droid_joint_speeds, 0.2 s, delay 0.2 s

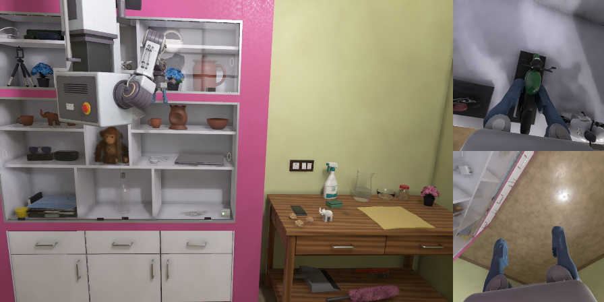R joints 152 -5 48 88 40 -63 9, 368 -16 704, 0 0 -100, 0 -100 0, 72. L joints 154 12 -54 49 -49 -60 38, 443 504 893, 47 33 -82, 58 -82 0, 15. Torso joints 829. Base. Camera -821 -1188 790, 83 52 -21, 54 -84 3

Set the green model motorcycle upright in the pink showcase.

[0.00, 0.00, 0.00, 0.00, 0.00, 0.00, 0.00, 0.00, 0.01, -0.02, -0.02, 0.03, -0.01, 0.02, 0.00, 0.30, 0.000, 0.000, 0.000, 0.00]
